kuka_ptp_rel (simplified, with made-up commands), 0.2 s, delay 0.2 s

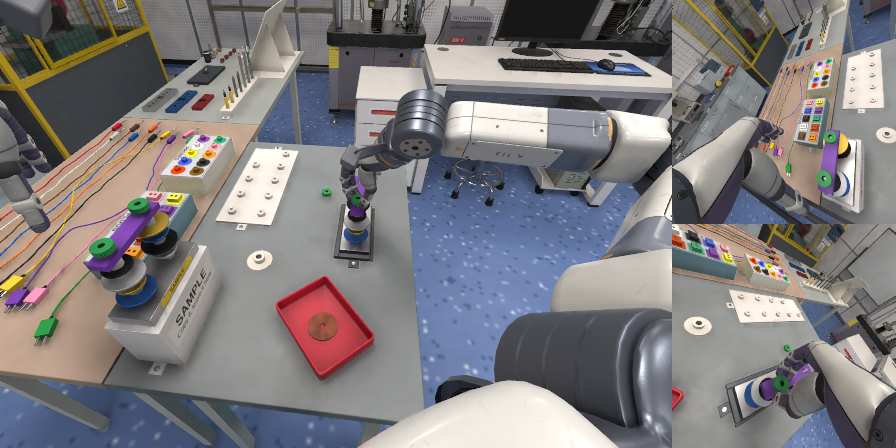R joints 122 85 -121 125 -114 63 -131, 479 -363 141, 0 0 -100, 100 -5 0, 18, tips 15 31 124, 24 65 125, 6 64 125, -10 42 56, -22 42 51. L joints 105 29 -72 106 73 -101 73, 524 63 328, 0 0 -100, -100 0 0, 96, tips 15 12 123, 21 -106 124, 4 -106 125, -13 -107 122, -28 -104 102. Torso joints 604. Base. Head -36 45. Camera 116 -48 538, 58 -42 -70, -58 -81 0

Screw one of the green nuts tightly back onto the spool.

R: PTP_REL {A1 -4.76, A2 -8.36, A3 3.99, A4 -1.53, A5 0.23, A6 15.81, A7 25.70}
R: GRIP(3.3)
